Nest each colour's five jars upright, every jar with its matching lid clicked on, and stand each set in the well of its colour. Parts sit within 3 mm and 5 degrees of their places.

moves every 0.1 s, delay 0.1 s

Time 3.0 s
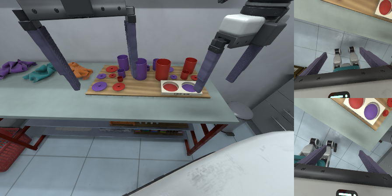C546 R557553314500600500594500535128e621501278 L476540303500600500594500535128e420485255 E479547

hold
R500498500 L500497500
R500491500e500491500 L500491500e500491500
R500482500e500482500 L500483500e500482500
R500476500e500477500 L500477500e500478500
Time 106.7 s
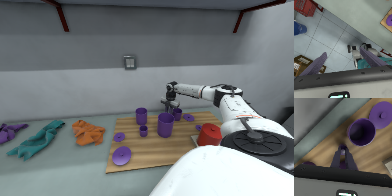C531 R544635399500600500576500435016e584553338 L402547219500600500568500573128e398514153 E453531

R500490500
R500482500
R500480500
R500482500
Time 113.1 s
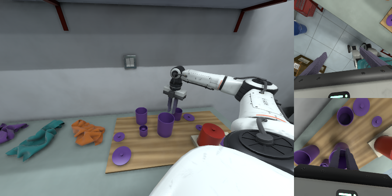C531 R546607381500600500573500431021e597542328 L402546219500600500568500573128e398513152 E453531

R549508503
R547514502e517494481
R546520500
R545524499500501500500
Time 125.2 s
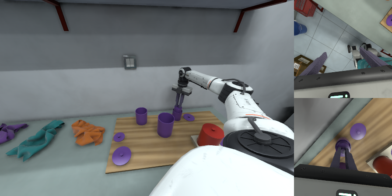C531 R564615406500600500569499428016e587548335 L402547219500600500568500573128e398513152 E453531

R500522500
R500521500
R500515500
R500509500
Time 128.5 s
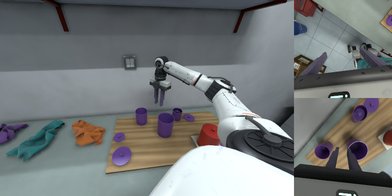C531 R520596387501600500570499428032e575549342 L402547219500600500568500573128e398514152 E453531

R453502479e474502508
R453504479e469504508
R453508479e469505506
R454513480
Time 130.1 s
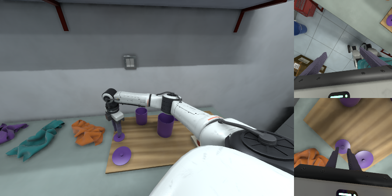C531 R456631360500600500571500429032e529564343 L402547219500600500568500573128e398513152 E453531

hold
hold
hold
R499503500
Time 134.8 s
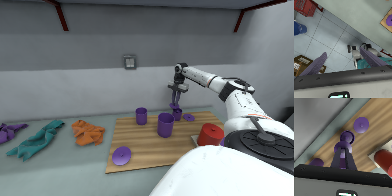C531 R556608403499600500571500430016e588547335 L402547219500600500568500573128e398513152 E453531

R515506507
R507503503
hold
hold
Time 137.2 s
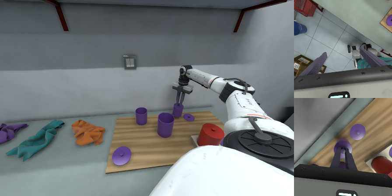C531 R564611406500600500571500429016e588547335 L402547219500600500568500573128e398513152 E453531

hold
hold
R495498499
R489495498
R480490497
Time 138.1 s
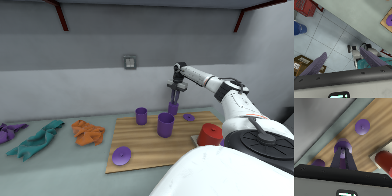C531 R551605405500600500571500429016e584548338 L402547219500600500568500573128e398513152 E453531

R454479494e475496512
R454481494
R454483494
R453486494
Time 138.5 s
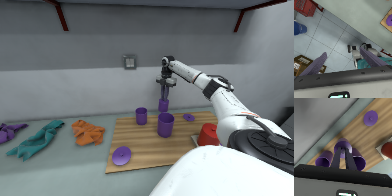C531 R529595402500600500571500430016e570547344 L402547219500600500568500573128e398513153 E453531

R452490494500499500500
R451494494
R452496494
R456498494
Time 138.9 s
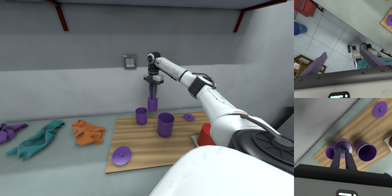C531 R508591400501600500572499431016e554546347 L402547219500600500568500573128e398513152 E453531

R463500495500499501500
R474501497
R484500498
R492500499
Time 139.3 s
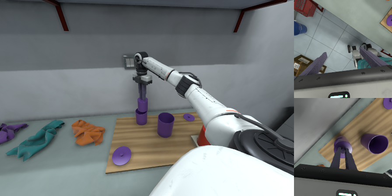C531 R494591398500600500573500431016e545545347 L402547219500600500568500573128e398513152 E453531

hold
hold
hold
R501502499
R501506498
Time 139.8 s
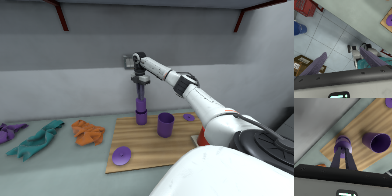C531 R492591398500600500573500431016e544545347 L402547219500600500568500573128e398513152 E453531

R500513499
R500520500
R500524500
R500524500
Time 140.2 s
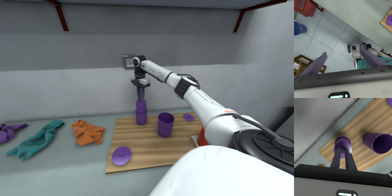C531 R492598397500600500573500431016e546549347 L402547219500600500568500573128e398513152 E453531

R501523500
R500523500
R500524500
R500524500
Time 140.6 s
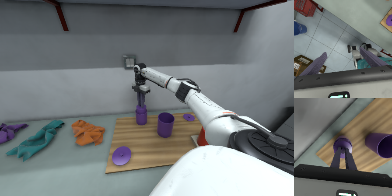C531 R492608397500600500573500431016e547552347 L402547219500600500568500573128e398513152 E453531

R500523500
R500522500
R500517500
R500509500
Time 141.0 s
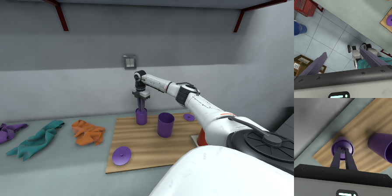C531 R492618397500600500573500431016e547556346 L402547219500600500568500573128e398513152 E453531

R500503500
hold
hold
R500500500500500500516
hold
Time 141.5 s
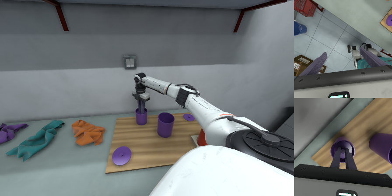C531 R492621397500600500573500431016e547557346 L402547219500600500568500573128e398513152 E453531

hold
hold
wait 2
R500496500
R500489500
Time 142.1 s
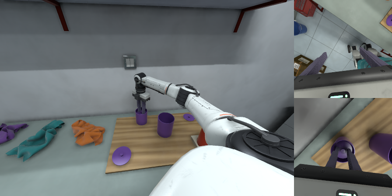C531 R492621397500600500573500431032e547557346 L402547219500600500568500573128e398513152 E453531

R500477500
R502467500
R508463501
R517463502
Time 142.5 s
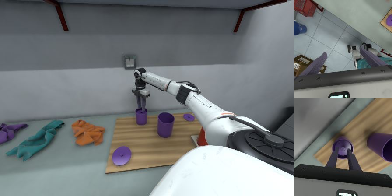C531 R493611397500600500573500431032e548554347 L402547219500600500568500573128e398513152 E453531

R529470503
R538478503
R545485504500501500500
R549490505
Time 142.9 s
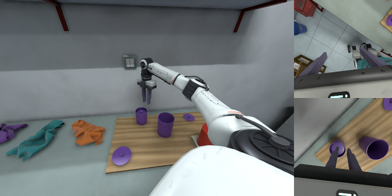C531 R504598399500600500573500431032e556549347 L402547219500600500568500573128e398513153 E453531

R551494505
R551497505
R551500506
R550503505
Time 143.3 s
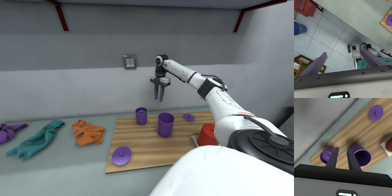C531 R529595401499600500572501431032e575547342 L402547219500600500568500573128e398513152 E453531

R549508505
R548512505500501499500
R546519505
R544524505
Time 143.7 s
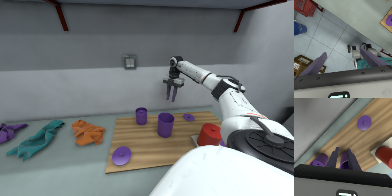C531 R548598403500600500572500430032e583546338 L402547219500600500568500573128e398513152 E453531

R544526505
R544526504
R544527504
R543527504500501500500
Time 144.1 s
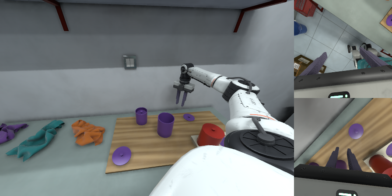C531 R567609404500600500572500430032e591546333 L402547219500600500568500573128e398513152 E453531

R541528504
R537530504
R529530504
R519529502
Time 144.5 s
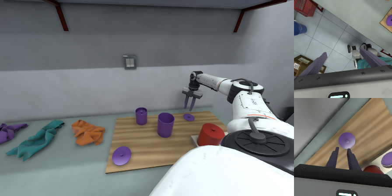C531 R587624406500600500571500429032e592547332 L402547219500600500568500573128e398513152 E453531

R509524501
R503516501
R501508500
hold
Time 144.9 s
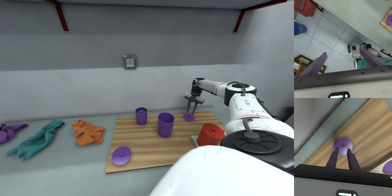C531 R591633407500600500571500429032e591549333 L402547219500600500568500573128e398513152 E453531

hold
hold
R500503500
R500506500
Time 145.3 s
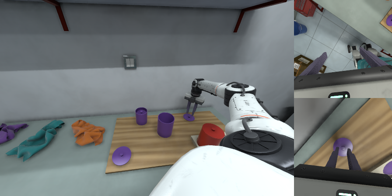C531 R591633406500600500571500429032e591549333 L402547219500600500568500573128e398513152 E453531

R500512500
R500516500
R500514500
R500509500
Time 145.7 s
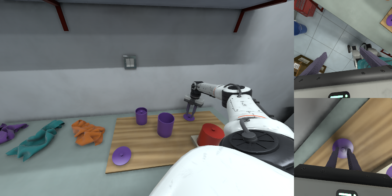C531 R591638406500600500571500429032e589551334 L402547219500600500568500573128e398513152 E453531

R500505500
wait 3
R500499500500500500468
hold
hold
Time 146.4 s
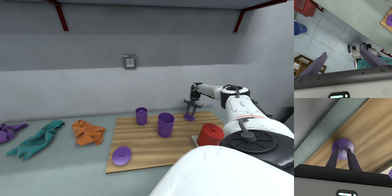C531 R591640406500600500571500430032e589552334 L402547219500600500568500573128e398513152 E453531

hold
hold
hold
R500498500
R499494500
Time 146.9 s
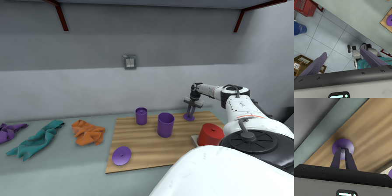C531 R591640406500600500571500429016e589552334 L402547219500600500568500573128e398513152 E453531

R494487500
R486481499
R476477497
R466476496
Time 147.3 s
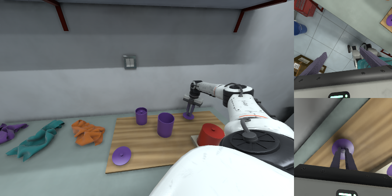C531 R587635406500600500571500429016e590550333 L402547219500600500568500573128e398513152 E453531

R459476496
R456477496
R454478495500501501500
R454478495
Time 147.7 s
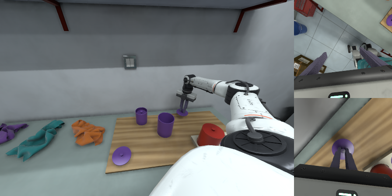C531 R571624405500600500571500429016e591547333 L402547219500600500568500573128e398513153 E453531

R455478495
R455479495499500500500
R454481495
R453483495500501500500e478499513
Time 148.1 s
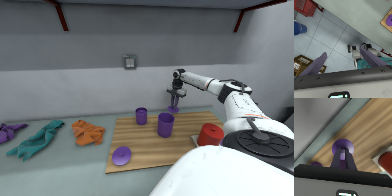C531 R551615403500600500570500429016e586549336 L402547219500600500568500573128e398513153 E453531

R452486495e476499512
R451488495
R451491495
R451492495
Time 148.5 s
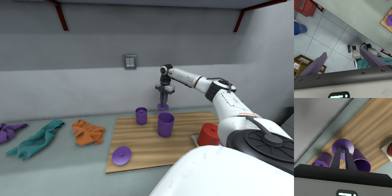C531 R530608401500600500569500428016e575549342 L402546219500600500568500573128e398513153 E453531

R450492495
R450492495500501500500
R453492495
R458493495
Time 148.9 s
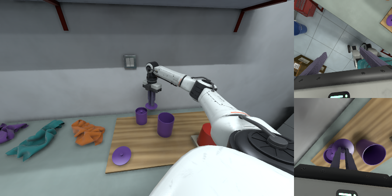C531 R508604399500600500569500428016e560549346 L402546219500600500568500573128e398513153 E453531

R467494497
R477497498
R488498499
R496499500
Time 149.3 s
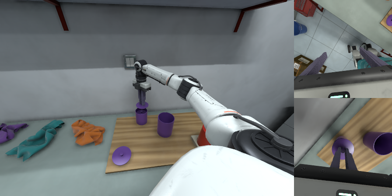C531 R493602397501600500569499427016e547548347 L402546219500600500568500573128e398513153 E453531

R499500500
hold
hold
hold
R501510500
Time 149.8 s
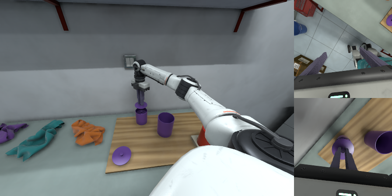C531 R492601397500600500569500427016e546548347 L402546219500600500568500573128e398513153 E453531

R501520500
R500525500
R500524500
R500518500
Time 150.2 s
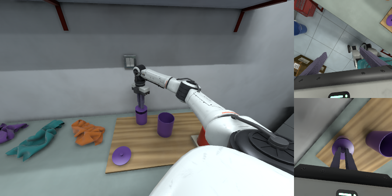C531 R492610397500600500569500427016e547551347 L402546219500600500568500573128e398513152 E453531

R500512500
R500509500
R500510500
R500513500
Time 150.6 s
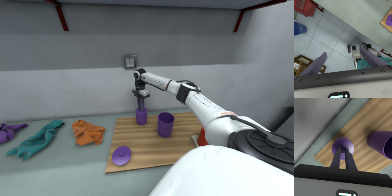C531 R492614398500600500569500427016e547553347 L402546219500600500568500573128e398513153 E453531

R501516500
R501516500
R501514500
R501507500
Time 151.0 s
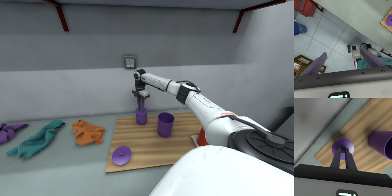C531 R492615398500600501569501428016e547554348 L402547219500600500568500573128e398513153 E453531

R501499500
R501487500
R501474500
R499467500
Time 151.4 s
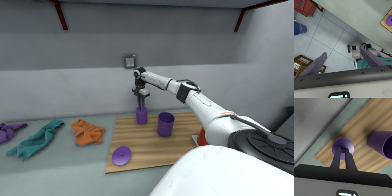C531 R492611397500600500569500427016e547553347 L402546219500600500568500573128e398513152 E453531

R499470500
R500482500
hold
R500499500
